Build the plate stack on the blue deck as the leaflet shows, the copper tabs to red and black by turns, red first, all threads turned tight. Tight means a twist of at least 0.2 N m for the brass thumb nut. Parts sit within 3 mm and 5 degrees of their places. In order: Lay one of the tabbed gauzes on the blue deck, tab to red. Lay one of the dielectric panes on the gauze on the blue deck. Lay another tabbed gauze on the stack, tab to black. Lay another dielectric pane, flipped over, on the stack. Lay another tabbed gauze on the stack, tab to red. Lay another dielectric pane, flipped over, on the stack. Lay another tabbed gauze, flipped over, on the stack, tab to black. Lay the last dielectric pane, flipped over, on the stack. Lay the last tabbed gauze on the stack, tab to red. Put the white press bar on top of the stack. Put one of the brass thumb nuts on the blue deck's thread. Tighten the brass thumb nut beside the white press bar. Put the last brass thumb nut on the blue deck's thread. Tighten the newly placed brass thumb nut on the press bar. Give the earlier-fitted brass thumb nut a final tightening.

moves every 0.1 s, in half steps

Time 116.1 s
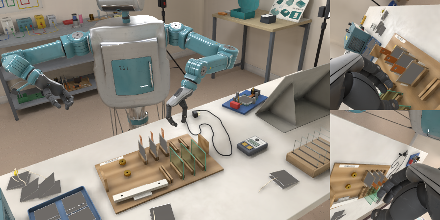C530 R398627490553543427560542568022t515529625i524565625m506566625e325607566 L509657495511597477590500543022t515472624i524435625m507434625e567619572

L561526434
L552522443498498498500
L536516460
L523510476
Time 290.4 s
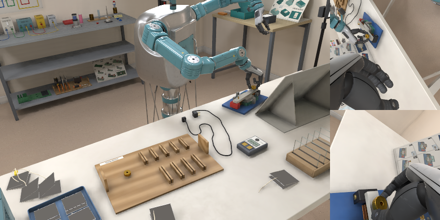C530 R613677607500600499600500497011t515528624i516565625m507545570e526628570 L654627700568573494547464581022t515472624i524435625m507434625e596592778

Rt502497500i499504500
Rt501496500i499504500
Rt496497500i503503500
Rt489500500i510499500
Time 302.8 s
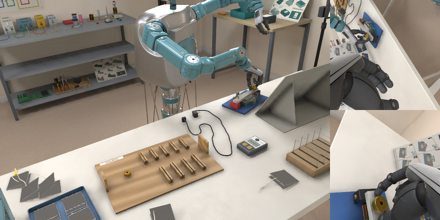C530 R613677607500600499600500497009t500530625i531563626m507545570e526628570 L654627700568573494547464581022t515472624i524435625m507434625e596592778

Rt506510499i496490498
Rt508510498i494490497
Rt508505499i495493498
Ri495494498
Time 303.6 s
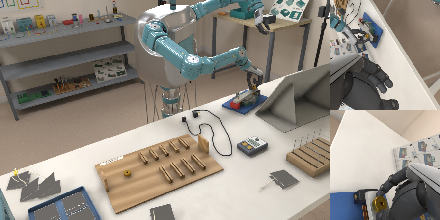C530 R613677607500600500600500497007t506532624i525563626m507545570e526628570 L654627700568573494547464581022t515472624i524435625m507434625e596592778

Rt510508497i493492497
Rt509509497
hold
Rt503499500i498501500
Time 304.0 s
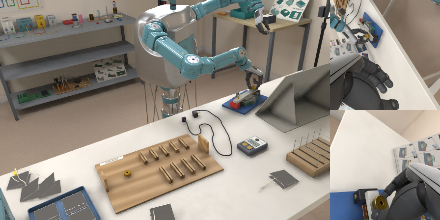C530 R613677607500600499600500497011t516529624i516565625m507545570e526628570 L654627700568573494547464581022t515472624i524435625m507434625e596592778

Rt502496500i498504500
Rt501496500i499504500
Rt495497500i505502500
Rt488501500i512499500
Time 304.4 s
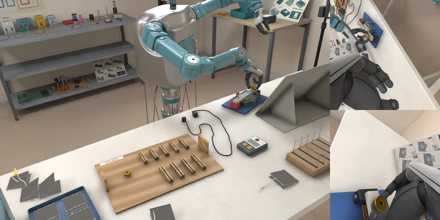C530 R612677607500600499600500497016t517525624i515568625m507545570e526628570 L654627700568573494547464581022t515472624i524435625m507434625e596592778

Rt484506500i515494500
Rt487508500i512492500
Rt495509499i504492499
Rt503510499i497491498
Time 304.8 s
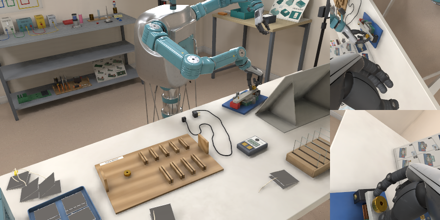C530 R613677607500600499600500497006t500532624i531561625m507545570e526628570 L654627700568573494547464581022t515472624i524435625m507434625e596592778

Rt507510499i494490498
Rt508506500i495492498
Rt508505500i495493498
Rt509505499i495494497
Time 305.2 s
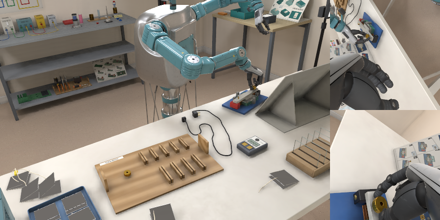C530 R613677607500600499600500497003t503534624i529560626m507545570e526628570 L654627700568573494547464581022t515472624i524435625m507434625e596592778

Rt509505498i494494497
Rt510505498i493494497
Rt511506498i493493497
Rt511507498i493492497
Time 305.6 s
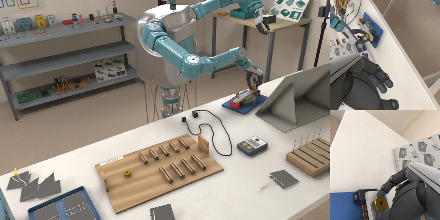C530 R613677607500600499600500497009t509530624i522564626m507545570e526628570 L654627700568573494547464581022t515472624i524435625m507434625e596592778

Rt510508497i494491497
Rt508509497
Rt504500500i498500500
Rt502497500i499503500
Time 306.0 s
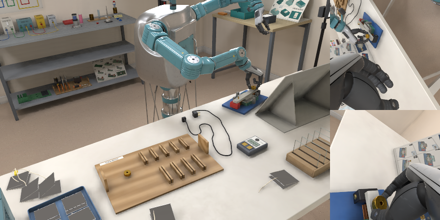C530 R613677607500600499600500497012t516528624i515565625m507545570e526628570 L654627700568573494547464581022t515472624i524435625m507434625e596592778

Rt501496500i499504500
Rt497497500i502503500
Rt490500500i509500500
Rt485504500i515496500
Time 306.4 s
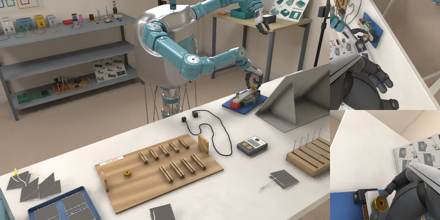C530 R612677607500600499600500497017t513525624i518569625m507545570e526628570 L654627700568573494547464581022t515472624i524435625m507434625e596592778

Rt485507500i515493500
Rt492508500i508492500
Rt500509500i500491499
Rt506510499i494490498
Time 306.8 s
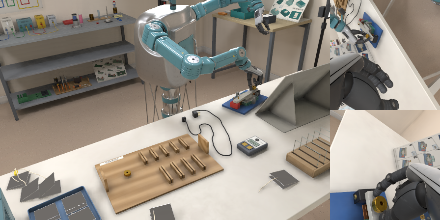C530 R613677607500600499600500497004t500533625i531560625m507545570e526628570 L654627700568573494547464581022t515472624i524435625m507434625e596592778

Rt508509498i494491497
Rt508505499i495493498
Ri495494497
Rt509504499i494494497
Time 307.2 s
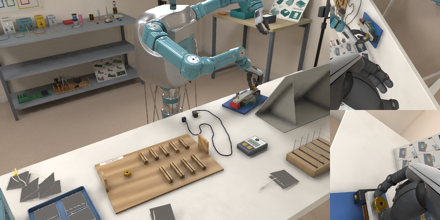C530 R613677607500600500600500497003t503534624i529560626m507545570e526628570 L654627700568573494547464581022t515472624i524435625m507434625e596592778

Rt510505498i493494497
Rt511506498i493494497
Rt511507498i493493497
Rt510508498i494492498
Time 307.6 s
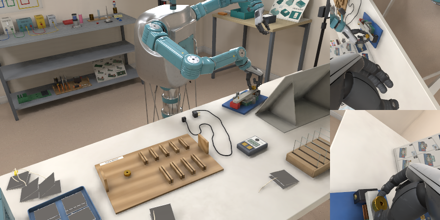C530 R613677607500600499600500497009t509530624i522564625m507545570e526628570 L654627700568573494547464581022t515472624i524435625m507434625e596592778

Rt509509498i496491498
hold
Rt502498499i498501499
Rt502495499i499504499
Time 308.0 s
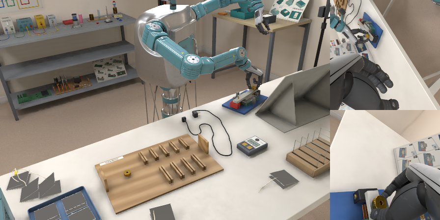C530 R612677607500600499600500497012t517528625i515565626m507545570e526628570 L654627700568573494547464581022t515472624i524435625m507434625e596592778

Rt499496499
Rt493498500i506502500
Rt486502500i513498500
Rt484507500i516494500
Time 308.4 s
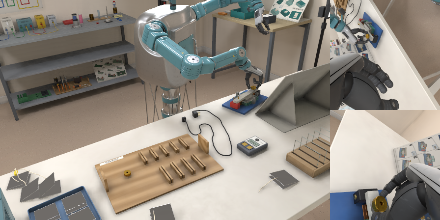C530 R613677607500600499600500497017t510525624i521568625m507545570e526628570 L654627700568573494547464581022t515472624i524435625m507434625e596592778

Rt489508500i511492500
Rt497509500i503492500
Rt504510500i496490499
Rt507510499i493490498
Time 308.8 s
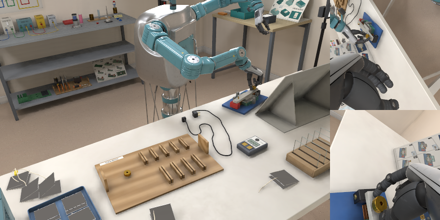C530 R613677607500600499600500497003t501535624i531560625m507545570e526628570 L654627700568573494547464581022t515472624i524435625m507434625e596592778

Rt508506500i495493498
Rt508505499i495493497
Rt509504499i495494497
Rt510505498i494494497
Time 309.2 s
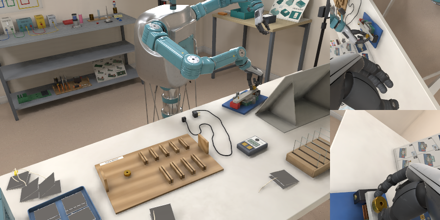C530 R613677607500600500600500497004t504534624i528561626m507545570e526628570 L654627700568573494547464581022t515472624i524435625m507434625e596592778

Rt510505498i493494497
Rt511506498i493493497
Rt510507497i493492497
Rt510509497i495491497
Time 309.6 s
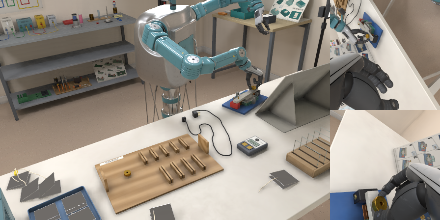C530 R613677607500600499600500497010t512529624i519565625m507545570e526628570 L654627700568573494547464581022t515472624i524435625m507434625e596592778

Ri497491498
Rt504500500i498501500
Rt502496500i499504500
hold
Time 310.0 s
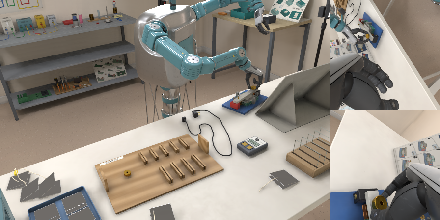C530 R612677607500600499600500497014t517527624i515567625m507545570e526628570 L654627700568573494547464581022t515472624i524435625m507434625e596592778

Rt496497500i504502500
Rt489500500i510499500
Rt483505500i514495500
Rt485508500i513493500
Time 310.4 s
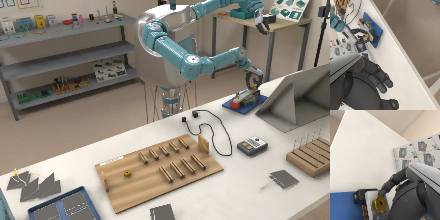C530 R613677607500600499600500497015t507526625i525567626m507545570e526628570 L654627700568573494547464581022t515472624i524435625m507434625e596592778

Rt493509499i506492499
Rt502510499i499491498
Rt507510499i494490498
Rt509506500
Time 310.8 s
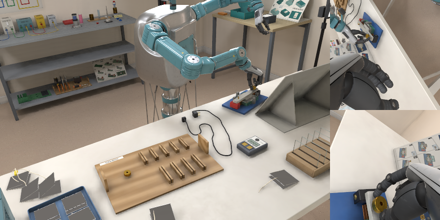C530 R613677607500600499600500497002t501535624i530559625m507545570e526628570 L654627700568573494547464581022t515472624i524435625m507434625e596592778

Ri495493498
Rt509504499i495494497
Rt509505499i494494497
Rt510505498i493494497
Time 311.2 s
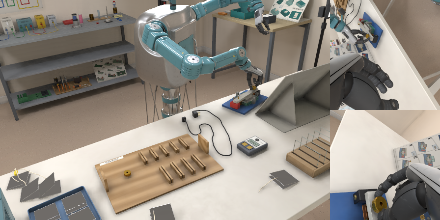C530 R613677607500600500600500497005t505533624i527561625m507545570e526628570 L654627700568573494547464581022t515472624i524435625m507434625e596592778

Rt511506498i493493497
Rt511507497i493492497
Rt510508497i494491497
Rt509509498
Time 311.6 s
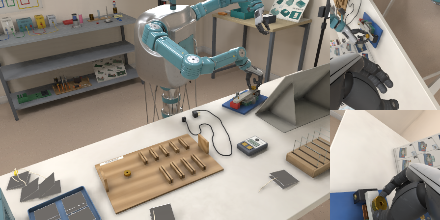C530 R613677607500600499600500497011t513529624i518565625m507545570e526628570 L654627700568573494547464581022t515472624i524435625m507434625e596592778

Rt504500500i497500500
Rt503498500i499502500
Rt502496500i499504500
Rt499497500i502503500
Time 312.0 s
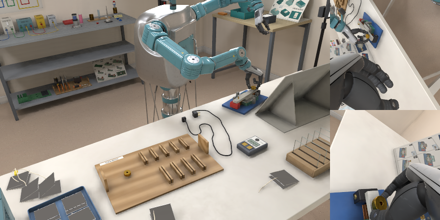C530 R612677607500600499600500497014t517527624i515567625m507545570e526628570 L654627700568573494547464581022t515472624i524435625m507434625e596592778

Rt491499500i507501500
Rt485503500i513497500
Rt484507500i515493500
Rt490508499i509492499
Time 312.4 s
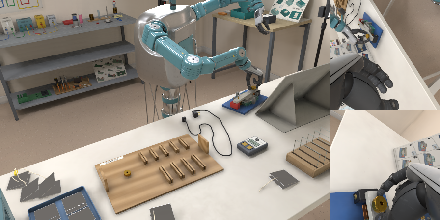C530 R612677607500600499600500497013t503527625i528566626m507545570e526628570 L654627700568573494547464581022t515472624i524435625m507434625e596592778

Rt499509499i502492499
Rt506510499i496491498
Rt508510499i494490498
Rt508505500i495493498
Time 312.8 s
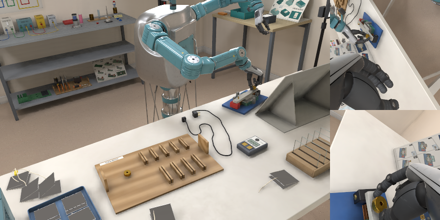C530 R613677607500600499600500497002t502535624i530559625m507545570e526628570 L654627700568573494547464581022t515472624i524435625m507434625e596592778

Ri495494498
R500502500t509504499i494494497
Rt509505498i493494497
Rt511505498i493494497
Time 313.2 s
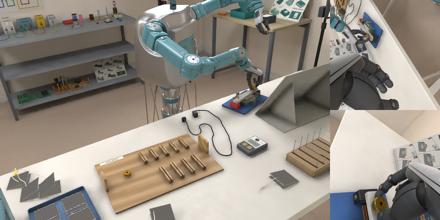C530 R613677607500600500600500497005t504533624i526561625m507545570e526628570 L654627700568573494547464581022t515472624i524435625m507434625e596592778

Rt511506498i493493497
Rt511508498i494492498
Rt509509498i495491498
Rt508510498
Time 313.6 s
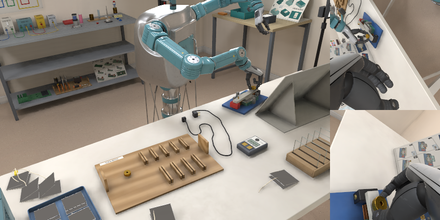C530 R613677607500600499600500497011t513529625i518565626m507545570e526628570 L654627700568573494547464581022t515472624i524435625m507434625e596592778

Rt503499499i498501499
Rt502496499i499504499
hold
Rt495498500i505502500
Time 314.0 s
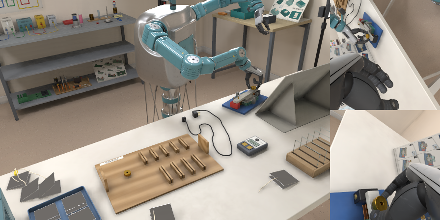C530 R613677607500600499600500497016t517526624i515568625m507545570e526628570 L654627700568573494547464581022t515472624i524435625m507434625e596592778

Rt488501500i512499500
Rt483505500i515495500
Rt487508500i512492500
Rt495509500i505492500
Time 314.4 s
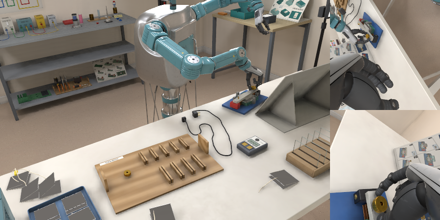C530 R613677607500600499600500497011t501529624i530564625m507545570e526628570 L654627700568573494547464581022t515472624i524435625m507434625e596592778

Rt503510500i497491499
Rt507510499i494490498
Rt508506500
Rt508505500i495493498
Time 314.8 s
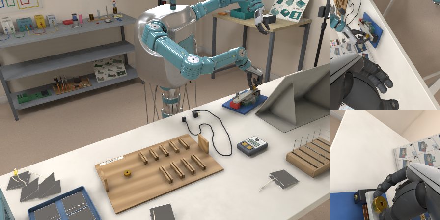C530 R613677607500600500600500497002t502535624i529559626m507545570e526628570 L654627700568573494547464581022t515472624i524435625m507434625e596592778

Rt509504499i495494497
Rt510505498i494494497
Rt510505498i493494497
Rt511506498i493494497
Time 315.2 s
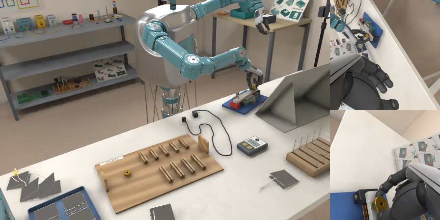C530 R613677607500600499600500497007t506531624i525562626m507545570e526628570 L654627700568573494547464581022t515472624i524435625m507434625e596592778

Rt511507498i493493497
Rt510509497i494491497
Rt509510497i497491498
Rt504500499i498500500
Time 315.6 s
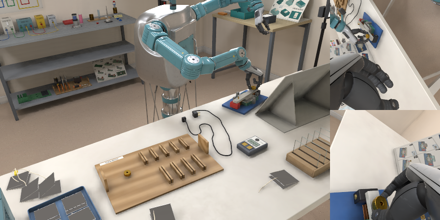C530 R613677607500600499600500497011t515529624i515565625m507545570e526628570 L654627700568573494547464581022t515472624i524435625m507434625e596592778

Rt502497500i499503500
Rt501496500i499504500
Rt497497500i502503500
Rt490500500i509500500
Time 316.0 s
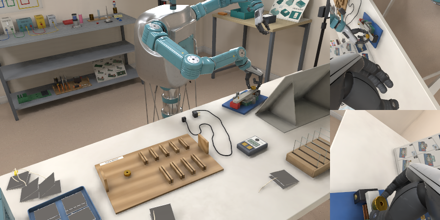C530 R613677607500600499600500497017t517525624i515569626m507545570e526628570 L654627700568573494547464581022t515472624i524435625m507434625e596592778

Rt484504500i514496500
Rt485507500i514493500
Rt492508499i508492499
Rt500509499i500491498
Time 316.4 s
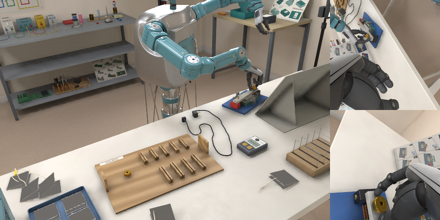C530 R613677607500600499600500497008t500531624i531562625m507545570e526628570 L654627700568573494547464581022t515472624i524435625m507434625e596592778

Rt506510499i495490498
Rt507509499i494491498
Rt508505500i495493498
Rt509505500i495494498
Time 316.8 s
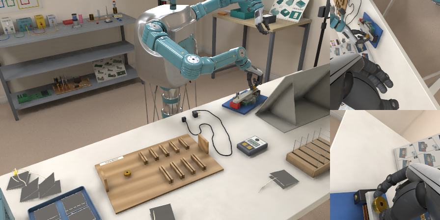C530 R613677607500600500600500497002t502535624i529559625m507545570e526628570 L654627700568573494547464581022t515472624i524435625m507434625e596592778

Rt510504499i495494497
Rt510505498i493494497
Rt511506498i493494497
Rt511507498i493493497
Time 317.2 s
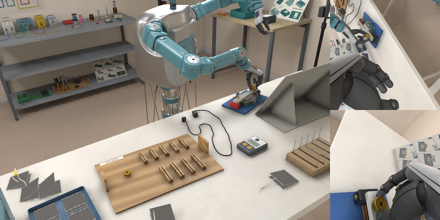C530 R613677607500600500600500497008t506531624i524563625m507545570e526628570 L654627700568573494547464581022t515472624i524435625m507434625e596592778

Rt510508498i494492498
Rt509509497
Rt507510497
Rt503498500i498501500
